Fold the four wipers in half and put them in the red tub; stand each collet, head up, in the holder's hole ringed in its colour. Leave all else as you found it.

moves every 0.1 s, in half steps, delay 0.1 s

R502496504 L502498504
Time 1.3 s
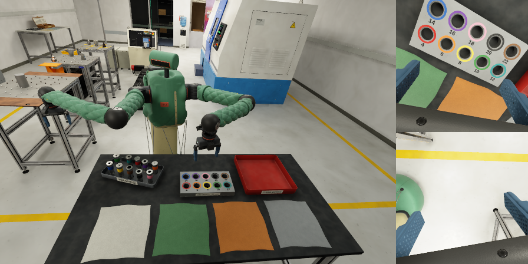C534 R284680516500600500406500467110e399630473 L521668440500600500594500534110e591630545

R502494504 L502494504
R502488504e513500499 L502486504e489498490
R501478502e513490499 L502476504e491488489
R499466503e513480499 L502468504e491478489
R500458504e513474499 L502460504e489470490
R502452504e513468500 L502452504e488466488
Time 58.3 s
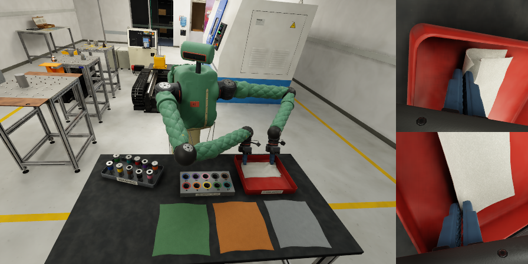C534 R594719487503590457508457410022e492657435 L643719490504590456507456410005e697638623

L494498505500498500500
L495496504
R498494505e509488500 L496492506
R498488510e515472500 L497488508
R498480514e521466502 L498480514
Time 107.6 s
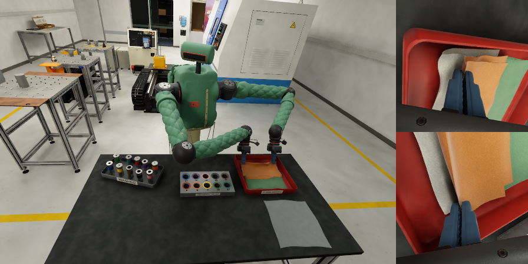C534 R591717485503589455507455411002e490653434 L645717489504589454506454411002e696639624

hold
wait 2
R496496502 L498496501500500500500
L498496501
hold
hold
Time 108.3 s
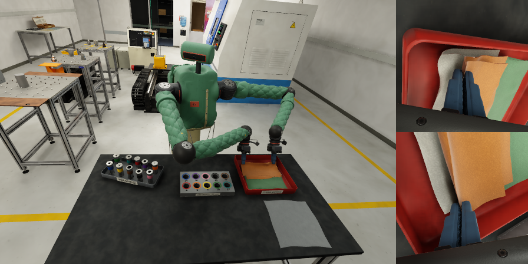C534 R591717485503589455507455411002e490653434 L645717489504589455507455411002e696639624

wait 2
R497498503499500498520 L495496504500500500520
R499498507 L494496507
R498498505499498498500 L496498506500498500500
R498496505 L497496503
R496492506 L496492506
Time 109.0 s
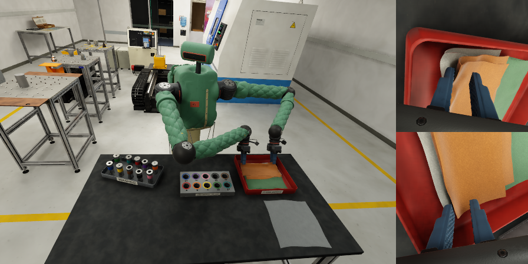C534 R591717486504589455507454411022e490653434 L644717490504589455507455411022e696638625

R499486512 L496486511
R499480516e518470501 L497480517
R497474517e522446499 L497474517
R495466513502500499500e515450500 L496466515502500499500
R495460509506502499503e501472497 L495458509504500500503
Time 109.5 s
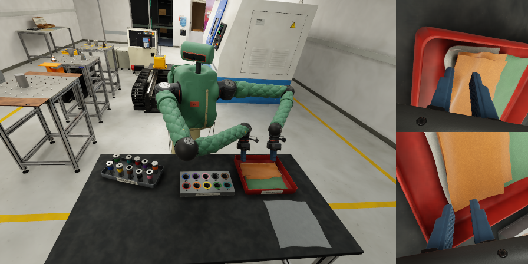C534 R591712489504589455507455411022e493644434 L644712493504589455507455411022e696637629

R496450506512500501500 L496450506512500501500
R497444503516500501505 L497446503518500501508
R496446502518500501500 L497446503518500501500
R497452499518500501505 L497450499518500501505
R501454493518500501500 L500452491518500501500
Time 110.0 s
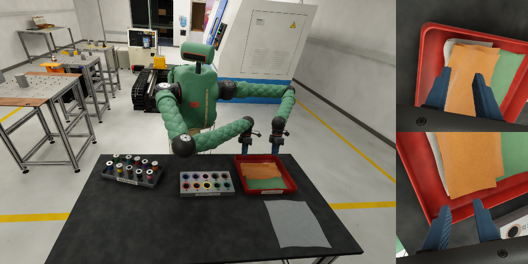C534 R591699489503594467508467406035e489641432 L644699494503594467508467406035e696636625

R503454483518500501506 L502454481518500501506
R503456472518500501500 L503456472518500501500
R503460463518500501505 L503458463518500501505
R503462454518500501500 L503460454518500501500
R505464449516500501505 L505464449518500501505e502500413
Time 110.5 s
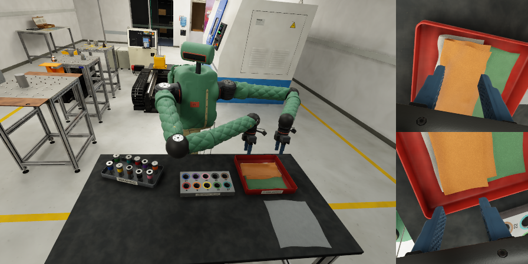C534 R593688480502599485508485401051e481640430 L646688484501599485508485402051e698636609

R507466444516500501500 L506466442518500501500e500496405
R508472441516500501503 L508472441516500501503
R507480444516500501500e486512498 L507478444513500500500
R506478451511500499500e496496500 L506478451511500499500e492500425
R502488466506500499500 L502488466509500500500
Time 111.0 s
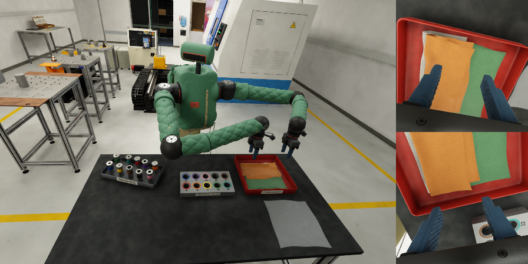C534 R595682466501600497508497400054e476639428 L648682471500600497508497400054e698634589

R500494476504500500500 L500494476506500499500
R500492487 L500492487
R498496496502500499500 L498496496
L498496501500500500500
L498496501
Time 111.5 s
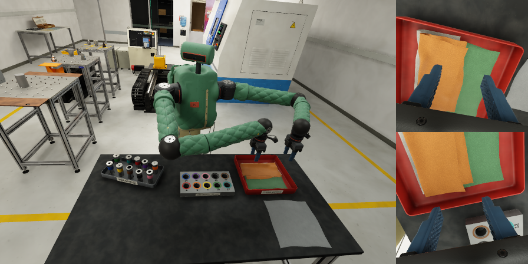C534 R596682463501600500508500400054e475640428 L649682467500600500508500400054e697635584

R497498499 L497498499
R500498487 L500498487
R505498472 L504496470
R510498454500502500500 L509498452
R513498437 L513500437500502500500
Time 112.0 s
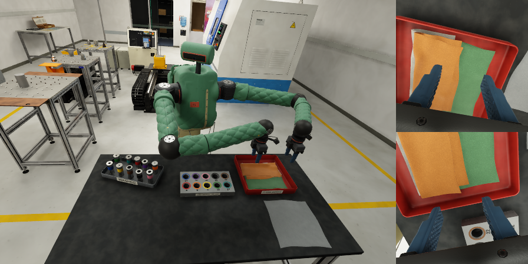C534 R598682455501600500508500400054e474640428 L651682459500600500508500400054e696635578

R517500422 L515500418e482504422
R517502413498502501500 L517502408499502498500e477502412
R519506408e524498504 L518504404499502498500
R518508406e522500505 L519506403
R517508408499502498500e527500505 L518508406497502499500
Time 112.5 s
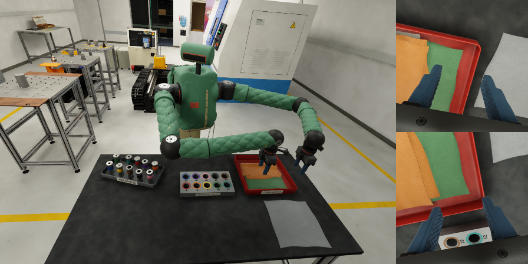C534 R603684434500600500507500400054e477639429 L656684437500600501506501400054e692634559

R517516413e529506506 L516514411
R516516420497502499500 L514514416499502498500
R515516423497502499500 L516514420
R513520428 L514520425
R511520433500502500500 L512520431497502499500
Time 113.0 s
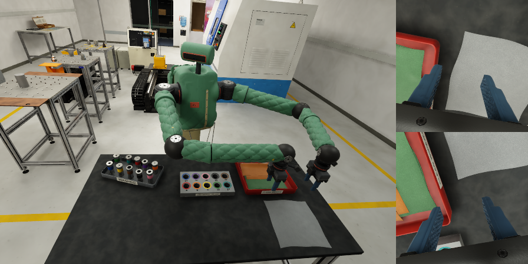C534 R608689412500600500505500400054e482640430 L662689415500600501505501400054e684637540

R510522440 L510522436
R510524445497502499500 L509524443
R509528447 L508526446
R507530453e546516514 L505528449
R506530460e544516515 L506530455
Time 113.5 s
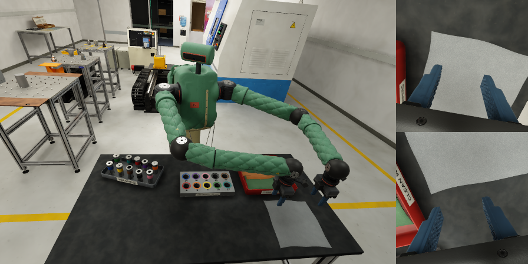C534 R612698396500600500504500400054e489643432 L665698398500600500504500400054e675641527

R505532463e542516516 L505532463
R504534470 L503532468
R501534473 L502534471
R501542478 L500542476500502500500
R498550481 L499550483
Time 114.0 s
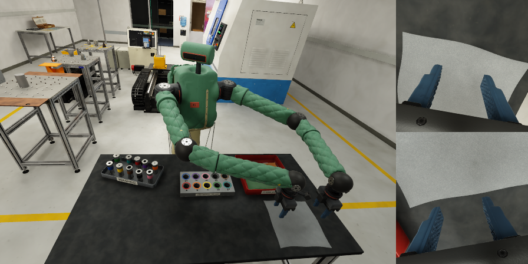C534 R613707388500600500503500400054e494647434 L666707390500600501503501400054e669645518

R499552489 L497550488e464530466
R499546494 L498546492e467524467
R497536497 L498536496
R496528500 L497528499
R496520500 L498520501
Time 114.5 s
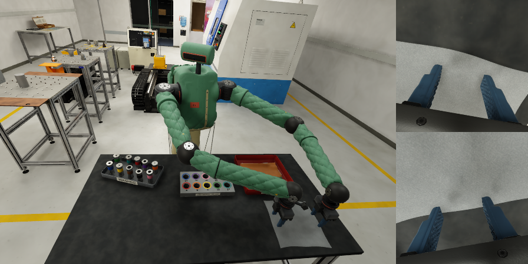C534 R613719386500600500504500400054e496653436 L667719388500600501503501400054e666650515

R498516501 L496516502
R498516501 L496514502
R499514503 L496512502
R496510502 L496510502
R496504502 L496506502
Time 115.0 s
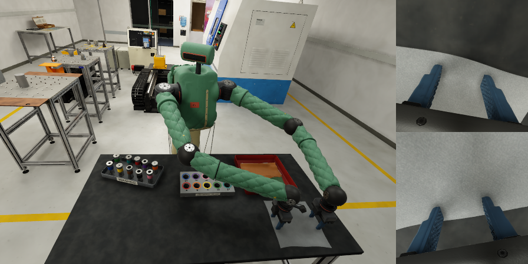C534 R614724386500600500504500400054e496655436 L666724388500600500503500400054e665652515

R496502502
hold
hold
R496502502500500500494 L498502501500500500494
hold
hold
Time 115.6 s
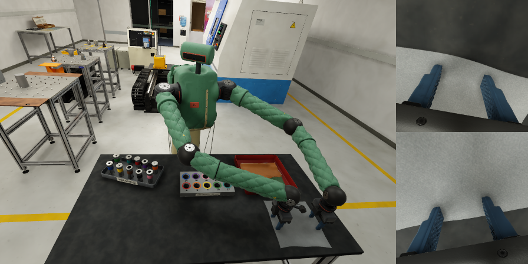C534 R614724386500600500504500400049e497656437 L667724388500600500503500400054e665652515

hold
hold
hold
R496502502500500500493 L497502503500500500493
hold
hold
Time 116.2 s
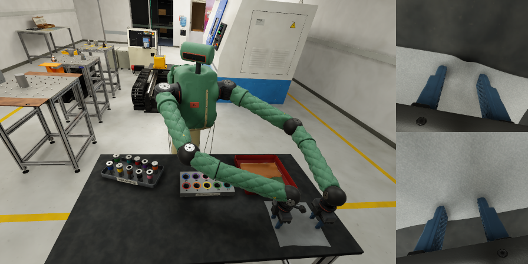C534 R614724386500600500504500400042e497656437 L666724388500600500503500400042e665652515

hold
R496502502500500500494 L499502503500500500494
hold
hold
hold
R497502503500502500493 L499502503500500500493
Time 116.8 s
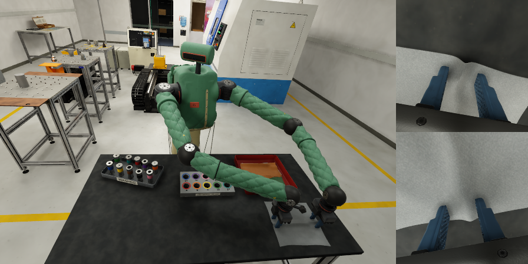C534 R614724386500600500504500400037e497656437 L666724388500600500503500400037e665652515

hold
R497502503500500500500
Re525502511
R497502503500500500494 L497502503500500500494
hold
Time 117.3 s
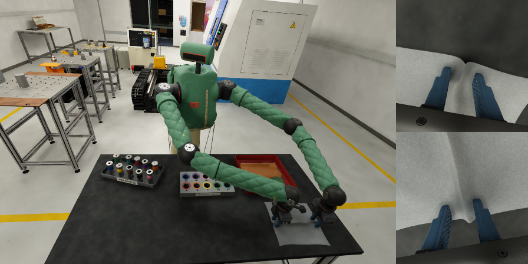C534 R614724386500600500503500400025e497655437 L666724388500600500503500400025e665652515

hold
hold
R496502502500500500493 L499502503502500499493
hold
hold
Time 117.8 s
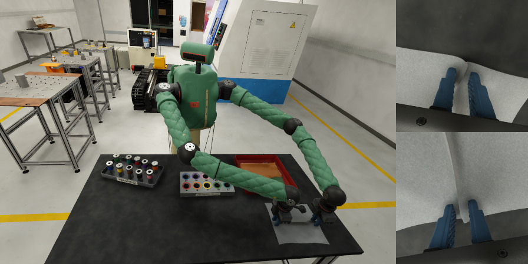C534 R614724386500600500503500400019e497655437 L666724388500600500503500400018e665652514

hold
R496502502500500500493 L499502503500500500494
hold
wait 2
R497502503500500500495 L498502505500500500495
hold
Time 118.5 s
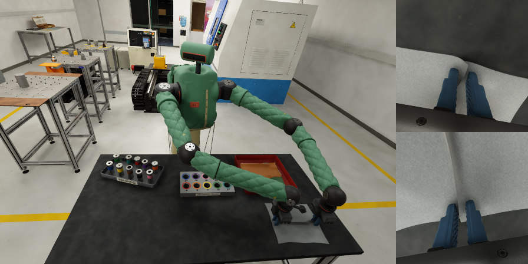C534 R613724386500600500503500400006e497655437 L666724388500600500503500400007e665652515

L499502503
hold
R497502503 L499502503500500500495
hold
hold
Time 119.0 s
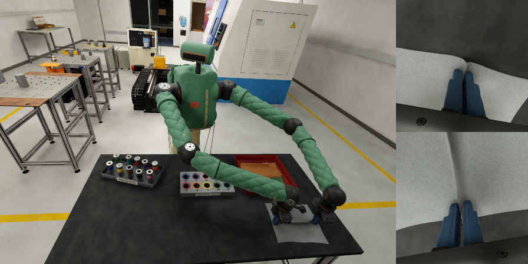C534 R613724386500600500504500400006e497655437 L666724388500600500503500400002e665652515

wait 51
R497496503 L499496503
R497488503 L499488503
R497480503500500500495 L499480503
R497470503 L497470503
R495464504 L497464503
R495460504501502497500 L496460502500498500500
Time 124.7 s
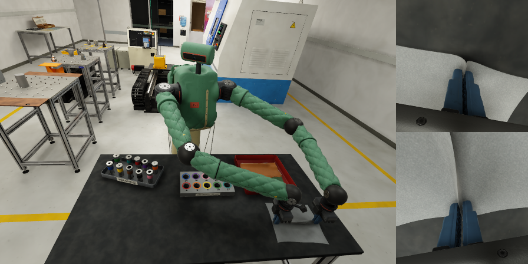C534 R614720386499600500504500400002e496652436 L667720388500600500503500400002e666650516

R497460503 L496456502
R499458503 L496454502
R499450503 L498448501e483484477
R497444503 L498444501e483478477
R496438502 L496436502502500499500
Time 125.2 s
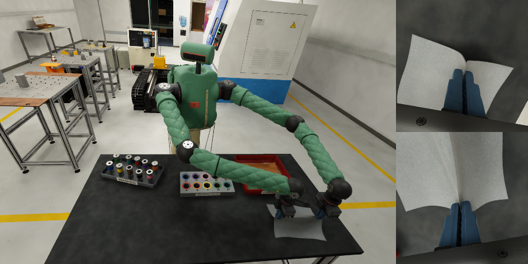C534 R613709386500600500503500400002e494647434 L667709388500600500504500400002e667644516

R496434502e527472505 L497430503
R497430503e525468506 L496428502
R497428503e525468506 L497426503
R494432511 L495430513
R491434519 L491434528
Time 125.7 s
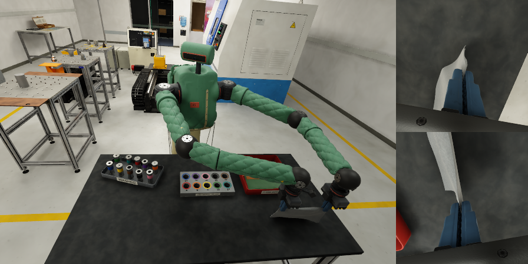C534 R613690387501600500503500400002e493638433 L666690389500600500504500400002e669636517

R485442540 L484444547
R480450558 L477454561
R479468565 L477470565
R478484563e487504495 L477486565e522504534
R478496563503498501500e485508496 L476496564e520506535
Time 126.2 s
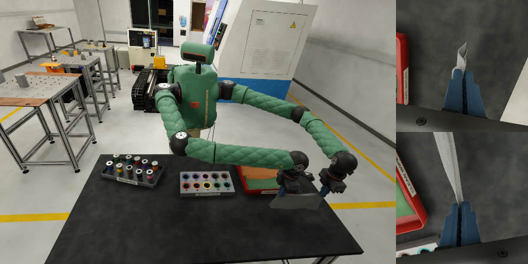C534 R609681399501600499503499400002e485635430 L662681401501600500504500400002e678634529

R476498562 L475498564501498502500e521506532
R473498565 L473498565e519510533
R473498565500498500500 L474498567
R475494564 L474494567500498500500
R475500564501496502500 L473500565502496499500
